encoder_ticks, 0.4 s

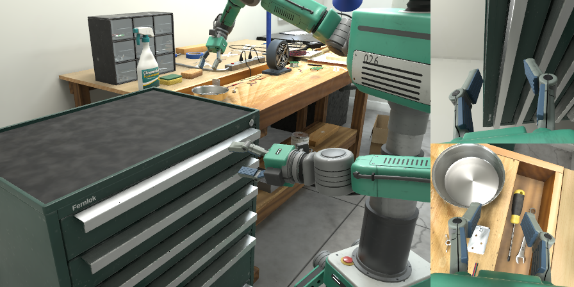R joints 126 33 -72 84 -101 92 -139, 346 -736 140, 55 37 -75, 52 -85 -3, 58. L joints 71 43 92 97 -16 -6 19, 612 74 101, 48 -87 -16, -37 -3 -93, 60. Torso joints 293. Base. Camera 974 762 465, -37 -84 -39, -91 41 -1
3486,2429,1224,3000,895,3096,462,58,2852,2541,3099,3155,1871,1977,2261,60,293,0,0,2048

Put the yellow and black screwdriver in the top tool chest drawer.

3411,2518,1284,2829,906,3076,505,58,2669,2436,3324,2976,1784,1828,2020,60,293,0,0,2048
